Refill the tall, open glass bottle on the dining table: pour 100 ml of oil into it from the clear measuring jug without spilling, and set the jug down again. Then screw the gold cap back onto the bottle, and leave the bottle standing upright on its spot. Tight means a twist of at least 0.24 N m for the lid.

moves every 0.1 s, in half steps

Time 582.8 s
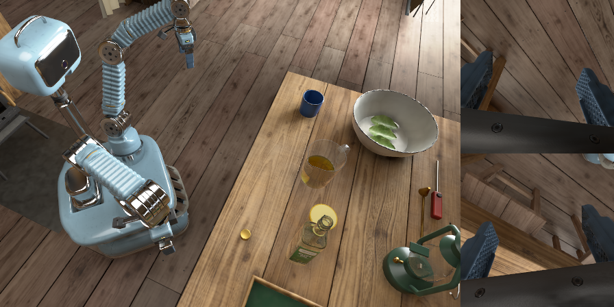C557 R459703311500600500463500593094e402674359 L460696494500600500463500593094e392678484

R498498501 L498498501
R498492501 L498492501
R498480501e500482500 L498480501e500482500
R498464501e500464500 L498464499e498464501
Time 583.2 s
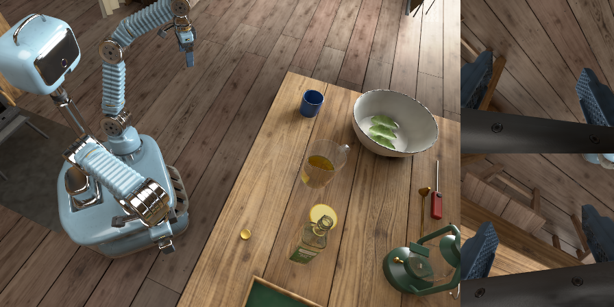C557 R459701311500600500463500593094e403673359 L460693494500600500463500593094e393677484

R498452499e500456500 L498450499e500456500
R498444499e503458497 L498442501e507458496
R500446500e503456497 L498446501e505456497
R500452500e500456500 L500454500e502458499
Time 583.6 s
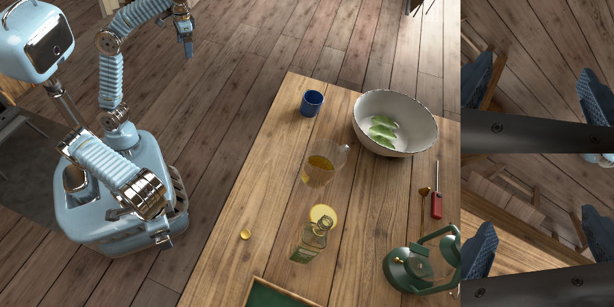C557 R459690311500600500463500593094e403663358 L460682494500600500463500593094e393668483

R498456501e500458500 L498456501e501458502
R498456501e498458501 L498456501e501458502
R498460501e499458502 L498460501e497458503
R498472499e497462505 L498472501e491460504
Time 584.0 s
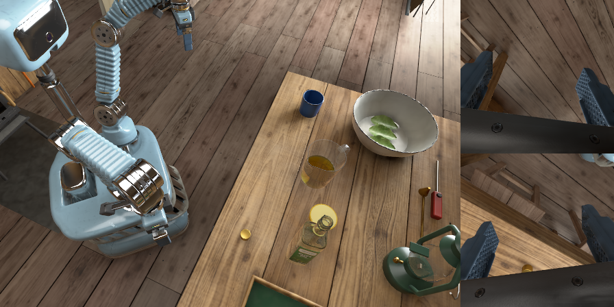C557 R460682311500600500463500593094e403654359 L460674494500600500463500593094e393658484

hold
hold
hold
hold
R498496501
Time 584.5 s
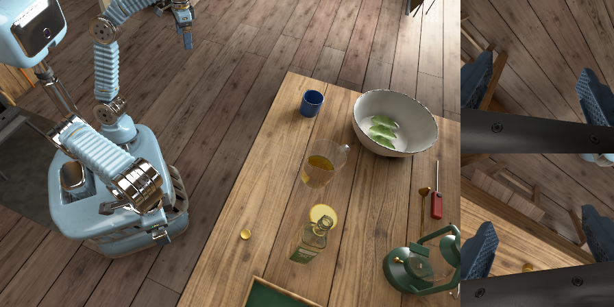C557 R459681311500600500463500593094e402651359 L460674494500600500463500593094e392656484

R502498501500498500460
R514506507501492504460
R530514511502482508460
R550524518503470512460
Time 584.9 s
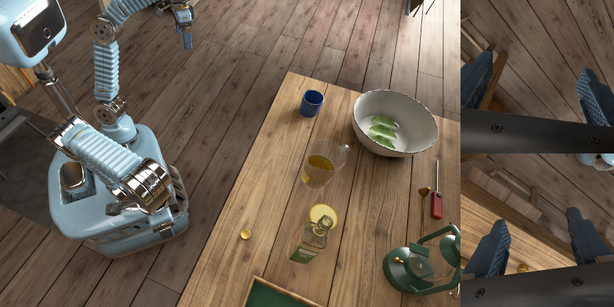C557 R463683312497600501457498590057e404651357 L460674494500600500463500593094e392656484

R567532526502460514500
R580534537497452513500
R589530547493448512500
R593522554489448507500
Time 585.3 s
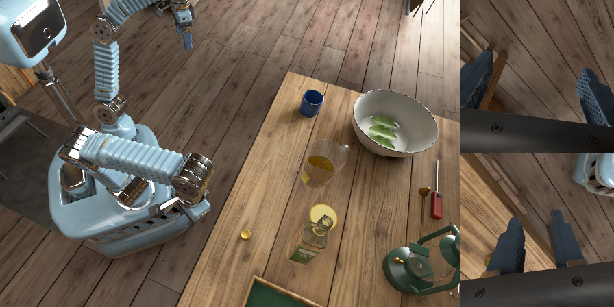C557 R480690320487599496430493571031e415652348 L460673494500600500463500593094e392656484

R590514561486450502500
R588506568485452498500
R587498572484454494500
R586492575482456488500
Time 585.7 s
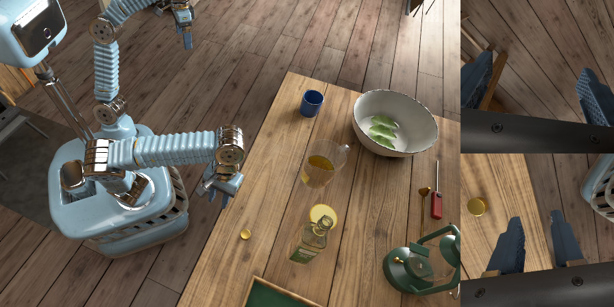C557 R499693334490598481409499542031e427655342 L460673494500600500463500593094e392656484

R582486578481458484500
R580478584482458480500
R576474585484462477500
R574468586483464475500
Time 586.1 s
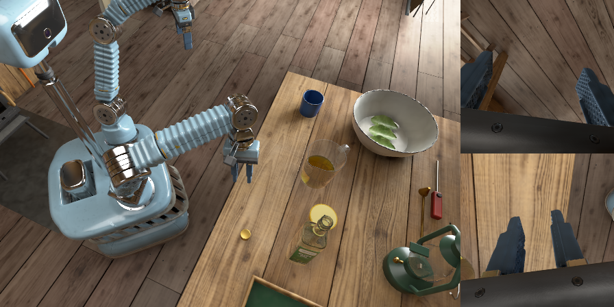C557 R517689351511594468402515512031e440658342 L460673494500600500463500593094e392656484

R573466588483466475500
R571462589483468474500e564522524
R571458589482468472500
R571456589482470470500
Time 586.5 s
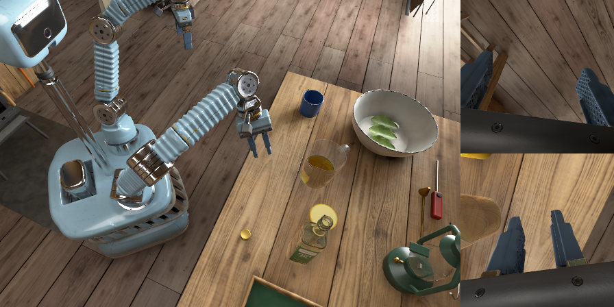C557 R532682371536585462407532485031e453663347 L460673494500600500463500593094e392656484

R571456589480472470500
R574458586475474469500
R581464582470476471500
R589476572462478473500
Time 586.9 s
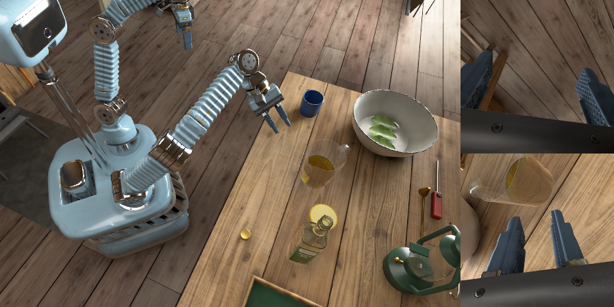C557 R548674389559569458420545461031e464667361 L460673494500600500463500593094e392656484

R595494562453482477500
R596516543445488481500
R593538525441494489500e554562571
R586558506437498496500e555568560
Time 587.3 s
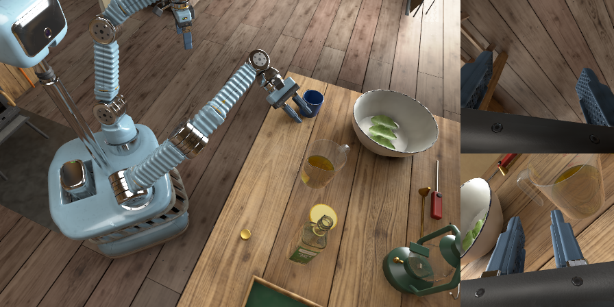C557 R568678400571543443430535438031e474677378 L460673494500600500463500593094e392656484

R575568495438502502500
R559564487448504505500
R543558484458504507500
R529542484470504506500
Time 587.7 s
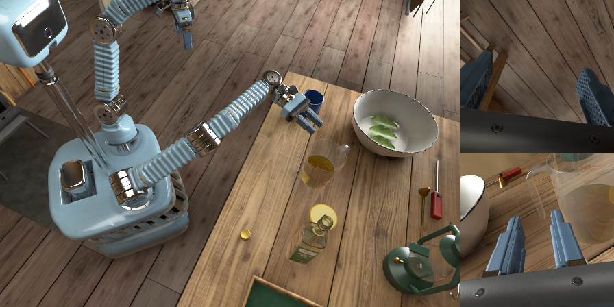C557 R582692399568521430428507431031e482690387 L460673494500600500463500593094e392656484

R518526489480502503500
hold
hold
hold
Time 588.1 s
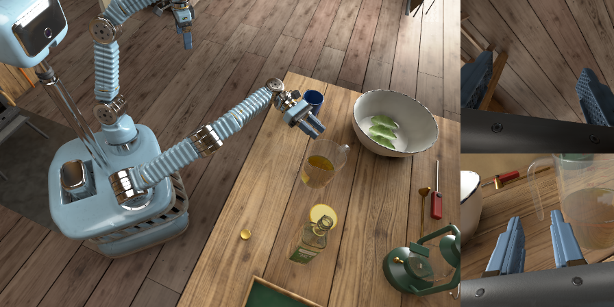C557 R584696398568516428427500432031e484693388 L460673494500600500463500593094e392656484

hold
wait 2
R497494497
hold
hold
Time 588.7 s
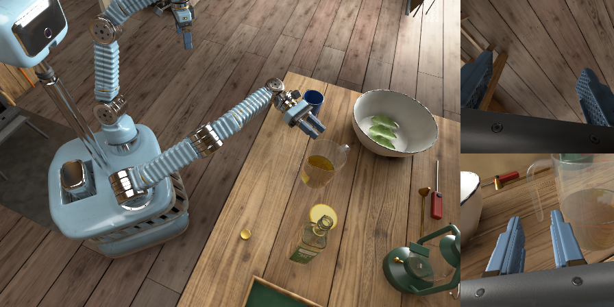C557 R584695398568516428427500432031e484693388 L460673494500600500463500593094e392656484

R498496499
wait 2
R504500493498500499500
R514504484495500497500
R524508473492498494500
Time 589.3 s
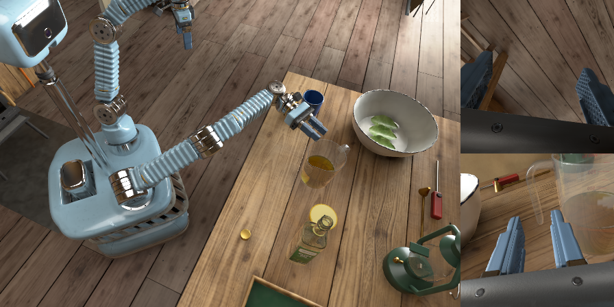C557 R586696395568513428427499432031e484693387 L460673494500600500463500593094e392656484

R533512467490498492500
R535512462488498493500
R536512464488498493500
R531508467490498494500
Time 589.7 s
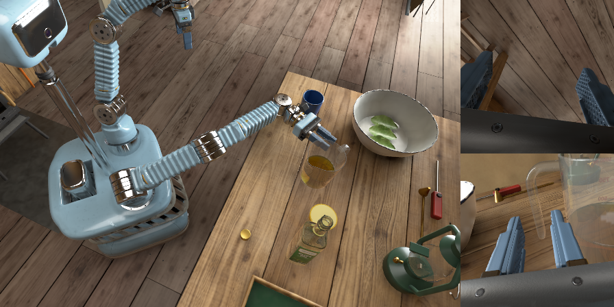C557 R594699388569503428428497431031e487697384 L460673494500600500463500593094e392656484

R526504473495498497500
R521500476e513520493
R521498478499498498500e513522495
R521498476
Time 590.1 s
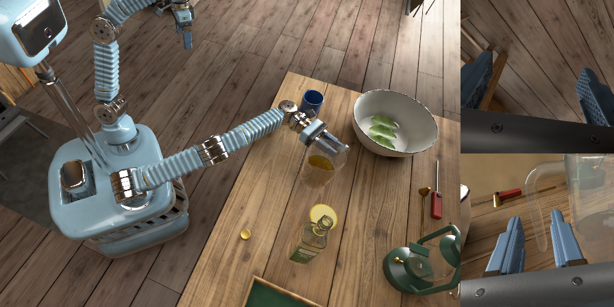C557 R599700382570501428428497430031e490701383 L460673494500600500463500593094e392656484

R521496476
R519498477
R517498479
R509496487
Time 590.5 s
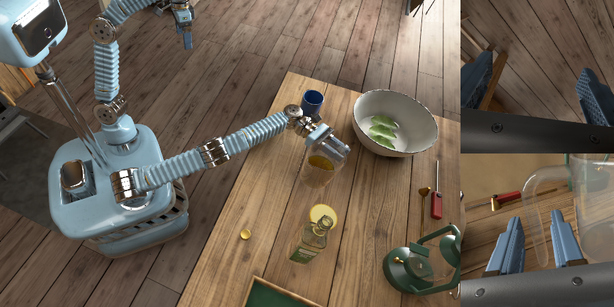C557 R604700378570501429429497430031e491705384 L460673494500600500463500593094e392656484

R502496493
hold
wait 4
R497498503
hold
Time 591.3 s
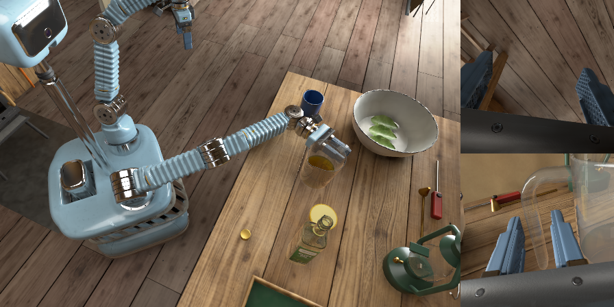C557 R604700378570501429429497430031e491705384 L460673494500600500463500593094e392656484

hold
R498496499
hold
R498496501500500500468
hold
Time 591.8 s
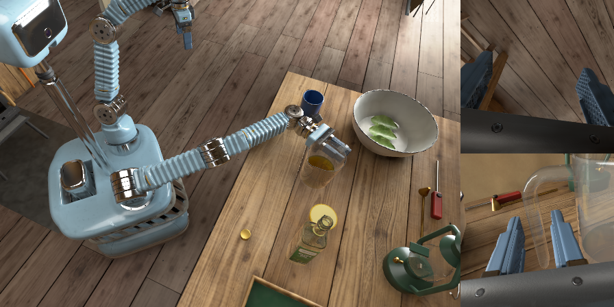C557 R604700378570501429429497430025e491705384 L460673494500600500463500593094e392656484

hold
hold
hold
hold
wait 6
